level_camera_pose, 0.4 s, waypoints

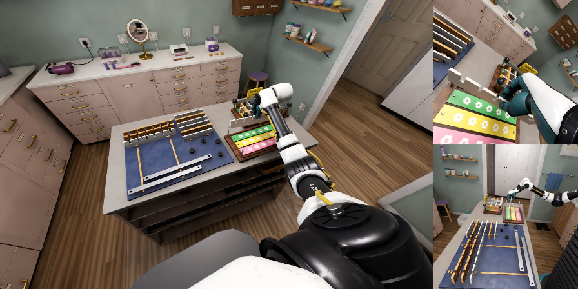R 203 509 654, 0 100 6, -24 -6 97, 1, tips 15 38 125, 23 54 126, 6 55 125, -10 43 56, -22 42 51. Base. Head -26 48. Camera 674, 0 75 67, 100 0 0
R551627413500600506476494597001t500500500i500500500m500500500r500500500l500500500 B500500500 E500500

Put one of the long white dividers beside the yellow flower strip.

R556640411498598521463480591000t502517494i498490496m499492496l501499501
